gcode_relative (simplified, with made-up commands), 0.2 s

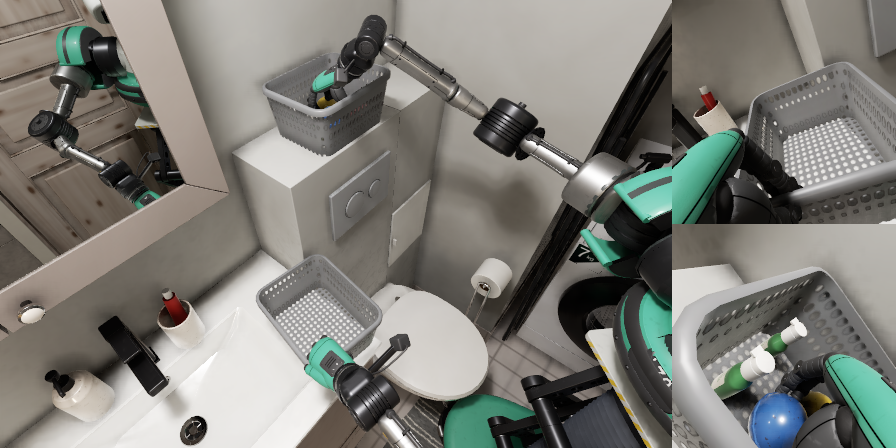R 535 -614 1231, -7 -12 -99, 87 -49 -1, 53, tips 16 13 125, 24 81 126, 6 81 125, -10 42 56, -22 42 51. L 566 -149 943, -3 -32 -95, -72 66 -20, 0, tips 15 -36 124, 26 -49 125, 6 -53 125, -10 -43 56, -22 -42 51. Camera 540 167 1678, 0 -69 -72, -100 5 -5

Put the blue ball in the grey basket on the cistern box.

T1 G91 G1 X0.1 Y0.0 Z-2.9 A0.0 B0.0 C0.0 S38.0
T2 G91 G1 X0.0 Y0.0 Z0.0 A0.0 B0.0 C0.0 S0.0
